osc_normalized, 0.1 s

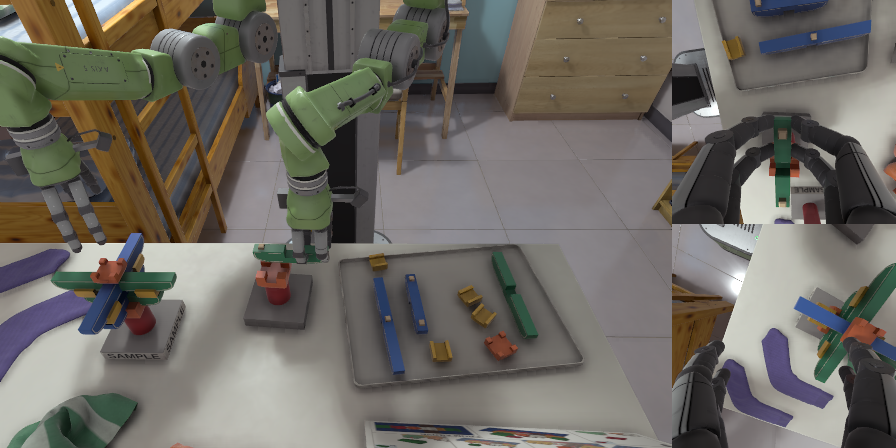R 448 -456 226, 0 0 -100, 92 39 0, 126, tips 18 -74 147, 18 74 147, -18 74 147, -18 -74 147. L 508 -63 162, -2 1 -100, 99 -15 -2, 13, tips 19 12 146, 18 -16 146, -18 -16 146, -18 13 146. Base. Camera 1000 -44 688, -73 3 -69, 6 100 -3

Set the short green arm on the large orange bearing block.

[0.000, 0.000, 0.000, 0.000, 0.000, 0.000, -1.00, 0.000, 0.000, 0.000, 0.000, 0.000, 0.000, 0.000, 0.000, 0.000, 0.000, 0.000, 0.000, -0.001, -0.060, -0.028, -0.004, 0.004, -0.010, 1.00, 0.000, 0.000, 0.000, 0.000, 0.000, 0.000, 0.000, 0.000, 0.000, 0.000, 0.000, 0.000, 0.000, 0.000, 0.000]
